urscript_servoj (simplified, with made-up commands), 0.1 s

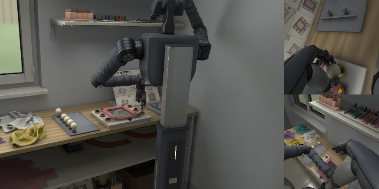R joints 104 28 -33 113 -68 97 -109, 287 -29 1459, -33 38 -87, 76 65 0, 96, tips 15 -12 123, 21 106 124, 4 106 125, -13 107 122, -28 104 102. L joints 44 24 -82 104 28 -75 54, 408 5 842, -22 11 -97, -87 43 24, 29, tips 15 -25 124, 23 -69 125, 6 -69 125, -10 -40 62, -21 -40 55. Torso joints 799. Base. Camera -1414 618 1503, 91 -30 -28, -30 -95 5
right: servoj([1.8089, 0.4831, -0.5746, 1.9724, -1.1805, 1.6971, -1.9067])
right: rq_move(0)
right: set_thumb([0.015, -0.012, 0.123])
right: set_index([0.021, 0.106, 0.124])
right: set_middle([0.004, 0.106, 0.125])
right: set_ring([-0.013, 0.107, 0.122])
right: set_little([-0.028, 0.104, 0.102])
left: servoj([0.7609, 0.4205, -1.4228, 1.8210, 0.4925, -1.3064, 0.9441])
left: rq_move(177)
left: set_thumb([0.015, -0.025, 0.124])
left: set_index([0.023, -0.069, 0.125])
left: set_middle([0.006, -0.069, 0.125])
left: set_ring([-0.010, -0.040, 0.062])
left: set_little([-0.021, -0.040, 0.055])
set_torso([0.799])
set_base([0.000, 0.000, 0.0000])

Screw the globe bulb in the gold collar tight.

right: servoj([1.8060, 0.4841, -0.5749, 1.9726, -1.1816, 1.6967, -1.9089])
left: servoj([0.8252, 0.4450, -1.4761, 1.7954, 0.6219, -1.1703, 0.6696])
left: rq_move(216)
left: set_thumb([0.018, -0.050, 0.116])
left: set_index([0.022, -0.058, 0.122])
left: set_middle([0.006, -0.057, 0.121])
left: set_ring([-0.010, -0.040, 0.059])
left: set_little([-0.021, -0.040, 0.053])
set_base([0.000, 0.000, 0.0004])
